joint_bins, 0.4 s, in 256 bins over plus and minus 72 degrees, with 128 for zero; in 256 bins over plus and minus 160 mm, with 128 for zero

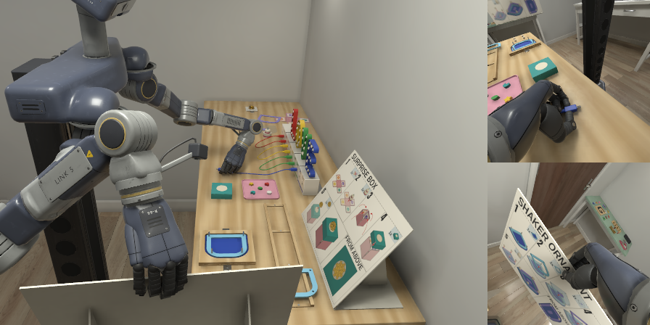R joints 107 83 -50 103 65 -110 42, 265 -568 1221, -5 9 -99, 46 -88 -11, 0, tips 18 46 123, 20 59 125, 3 53 124, -11 47 119, -28 54 110. L joints 53 56 -72 34 76 -112 -114, 360 408 856, -44 11 -89, 26 97 0, 1, tips 18 -35 106, 19 -57 108, 6 -44 68, -10 -40 60, -21 -40 54. Torso joints 673. Base. Camera 338 -1001 1667, 7 88 -47, 100 -6 4

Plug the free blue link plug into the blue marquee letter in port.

128 128 128 128 128 128 128 0 128 128 128 128 128 128 128 128 128 128 128 128 128 128 128 135 130 138 139 136 125 156 1 128 134 131 127 122 131 128 128 126 128 128 127 127 127 126 128 128 128 128
